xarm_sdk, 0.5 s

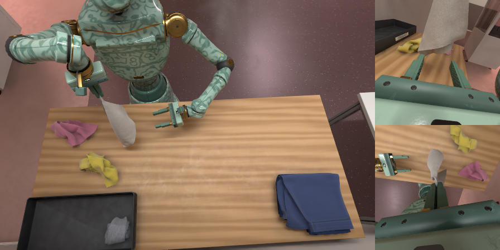R 477 -64 455, 7 0 -100, 31 -95 3, 2. L 477 101 173, 12 -98 -14, -99 -12 1, 57. Base. Camera 882 211 1108, -36 3 -93, 10 99 0
right.set_servo_cartesian([476.9, -64.0, 454.9, 178.5, -4.0, 18.3])
right.set_gripper_position(19)
left.set_servo_cartesian([477.4, 100.7, 173.4, 177.6, -81.7, -80.9])
left.set_gripper_position(442)
base.move(0.0, 0.0, 0.0)

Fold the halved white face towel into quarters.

right.set_servo_cartesian([477.6, -63.2, 454.7, 181.2, -4.2, -20.6])
right.set_gripper_position(8)
left.set_servo_cartesian([476.8, 101.2, 172.1, 177.4, -81.7, -79.6])
base.move(0.1, 0.1, 0.0)
